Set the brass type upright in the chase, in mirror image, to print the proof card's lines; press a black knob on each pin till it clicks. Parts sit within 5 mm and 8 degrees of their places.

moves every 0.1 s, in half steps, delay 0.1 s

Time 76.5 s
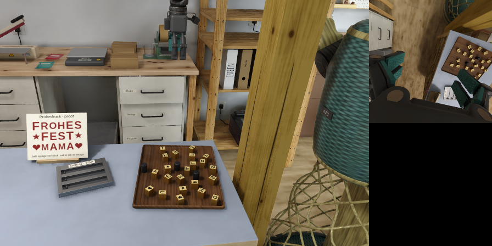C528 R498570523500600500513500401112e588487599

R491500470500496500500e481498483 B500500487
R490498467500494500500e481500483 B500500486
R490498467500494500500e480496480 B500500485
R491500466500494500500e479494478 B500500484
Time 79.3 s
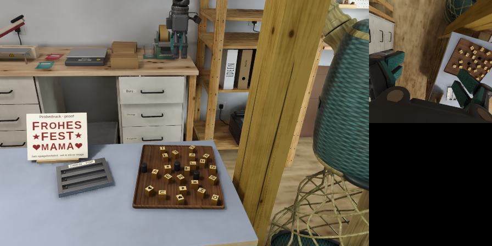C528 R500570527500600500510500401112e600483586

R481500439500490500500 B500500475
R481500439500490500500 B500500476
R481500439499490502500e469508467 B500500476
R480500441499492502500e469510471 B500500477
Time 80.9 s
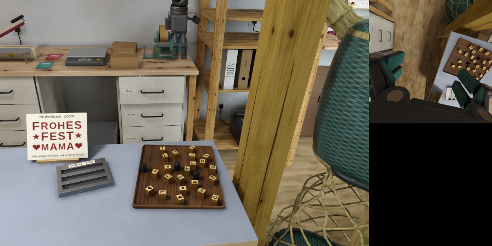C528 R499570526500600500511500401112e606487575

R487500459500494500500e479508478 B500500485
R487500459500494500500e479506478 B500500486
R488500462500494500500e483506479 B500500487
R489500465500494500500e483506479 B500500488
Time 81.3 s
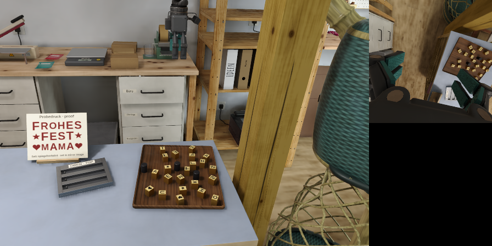C528 R499570525500600500511500401112e606488573

R490500467500494500500 B500500489
R489500469500494500500 B500500489
R491500472 B500500490
R493500475499496502500 B500500492
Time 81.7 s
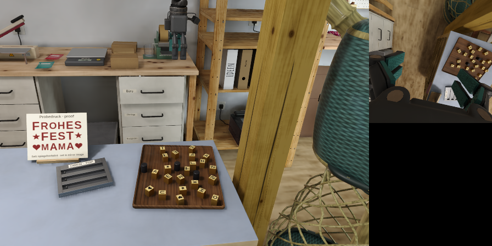C528 R499570524501600500512500401112e606489571

R493500477499496502500 B500500493
R494500480500496500500 B500500494
R493500482 B500500495
R495500482500498500500 B500500496
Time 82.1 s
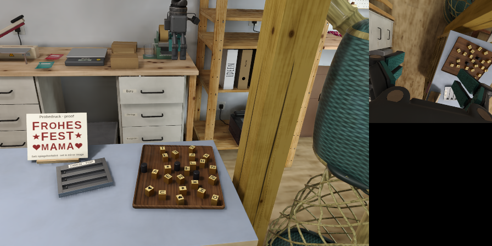C528 R498570523500600500513500401112e606490569

R497500488 B500500497
R498498490500498500500
R500500491 B500500499
R499500493
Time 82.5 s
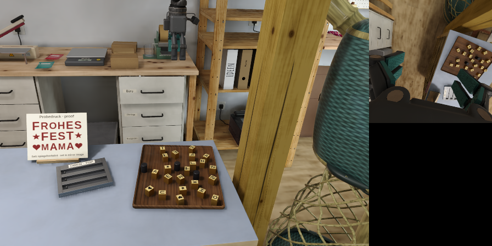C528 R498570521500600500514500401112e606490568

R498500495
Re497506503
R499500497
hold
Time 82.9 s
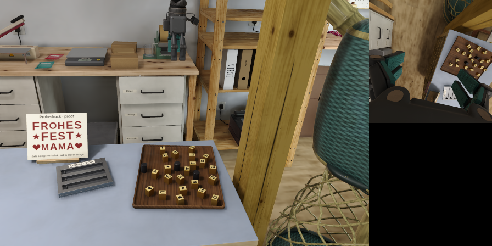C528 R498570521500600500513500401112e605490568

hold
hold
B500500498
B500500492
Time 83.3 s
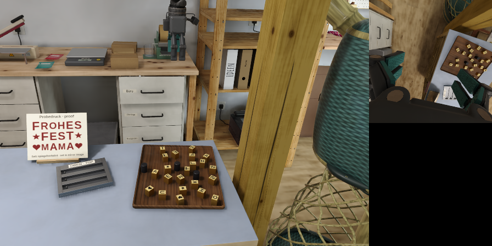C528 R498570521500600500513500401112e606490568

B500500482
B500500472
R503500503 B500500462
B500500454
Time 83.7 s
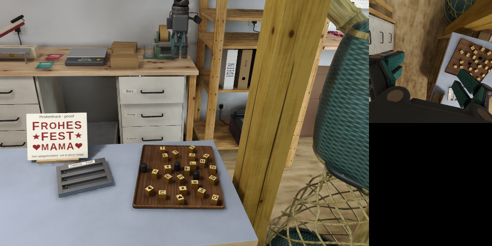C528 R504570538500600500504500400112e614490573

R501498503 B500500446
R502498501 B500500438
B500500432
R502500501 B500500428
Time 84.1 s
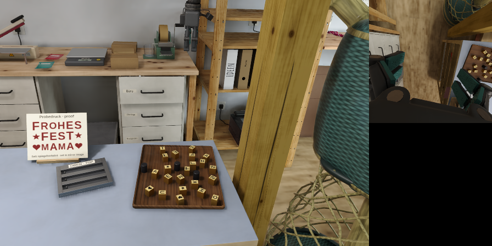C528 R518570565500600500487500401112e635490582

B500500424
B500500421
B500500420
R502498501 B500500420
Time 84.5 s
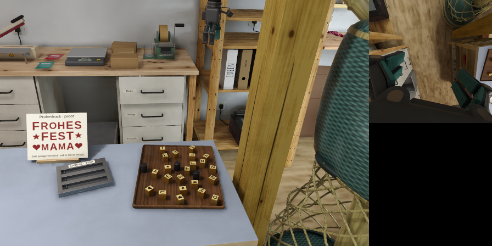C528 R546570598500600500464500407112e663490588

B500500421
B500500424
R499500497 B500500428
B500500433
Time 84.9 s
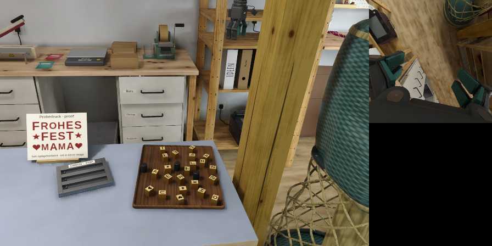C528 R580570624500600500444500417112e692490587

B500500439
B500500446
B500500454
R496500498 B500500463
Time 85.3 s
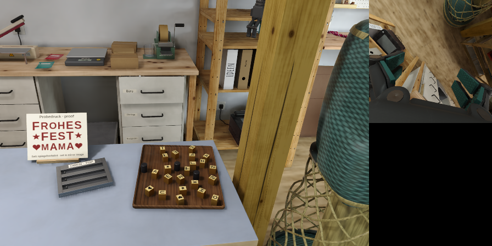C528 R608570637500600500431500428112e712490582

B500500473
R496500498 B500500483
R496500498 B500500492
hold
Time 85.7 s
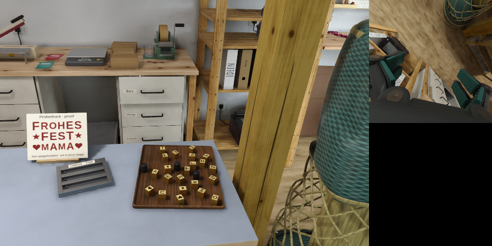C528 R618570641500600500427500432112e718490579

hold
hold
R500498500
hold
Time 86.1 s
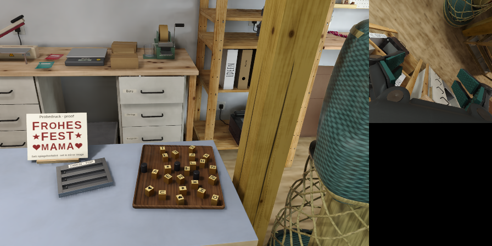C528 R618570641500600500427500432112e718490579

hold
hold
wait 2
B502500502
B506500507
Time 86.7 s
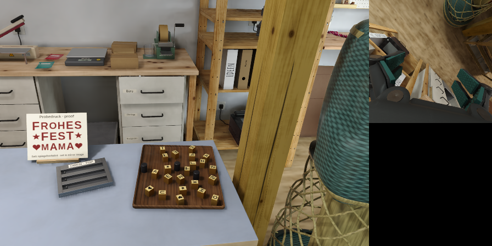C528 R617570641500600500427500432112e718490580

B510500512
B515500517
B519500523
R497500501 B523501529
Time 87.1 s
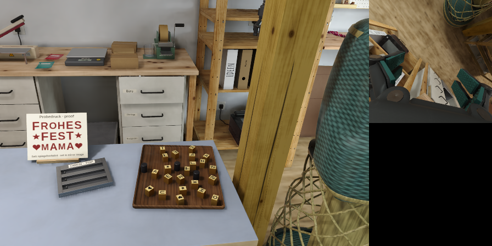C528 R611570643500600500430500429112e713490588

B528501533
B532501536
B536501542
R500500500 B540502547
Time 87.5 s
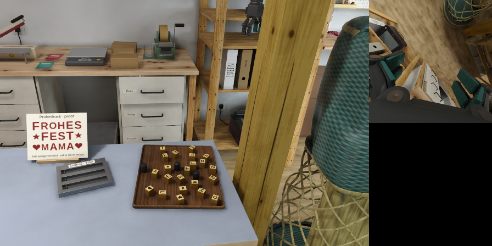C528 R593570648500600500437500422112e699490605

R496500498 B543502551
B547502554
B550503559
B553503563
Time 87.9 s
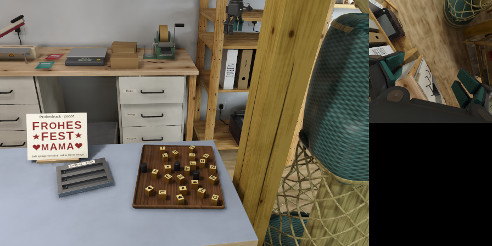C528 R566570652500600500451500413112e676490628

B556504565
B559504568
B561504570
B563504573
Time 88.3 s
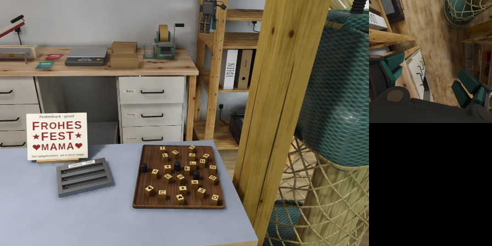C528 R530570651500600500470500405112e643490650

B565505576
R497502497 B567505578
B568505578
R498500499 B568505579
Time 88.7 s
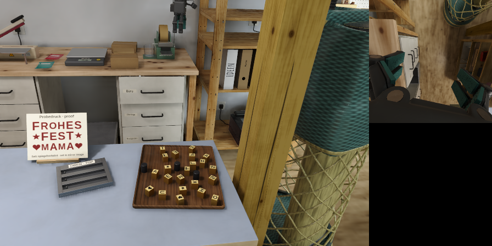C528 R491570641500600500493500400112e600490667

B569506581
B570506582
B570506580
B570506580
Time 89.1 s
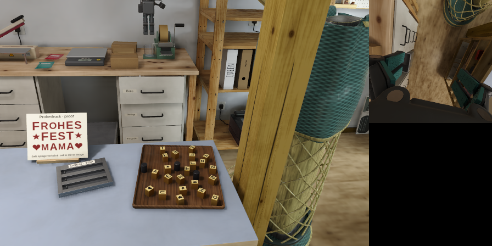C528 R453570621500600500518500402112e552490673

B569506579
B568506578
B567506577
B566505576
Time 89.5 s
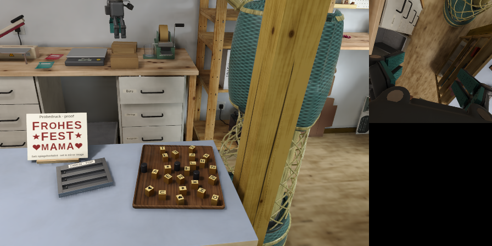C528 R421570592500600500542500409112e505490667

B565505573
B563505571
B560505568
B558504565
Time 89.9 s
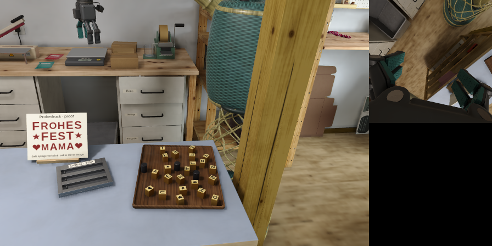C528 R399570559500600500562500421112e464490651

R503498499 B555504561
B552504558
B549503554
B546503549
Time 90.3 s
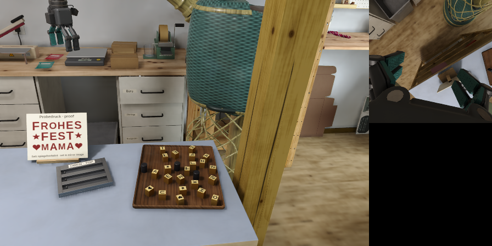C528 R387570526500600500576500435112e433490631

B543502546
R502500501 B539502540
B535502536
R502498501 B531501532
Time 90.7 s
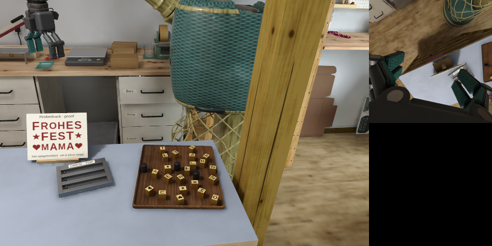C528 R382570501500600500585500447112e412490612

B527501526
R501498503 B523501522
B518501517
R501498503 B514500513
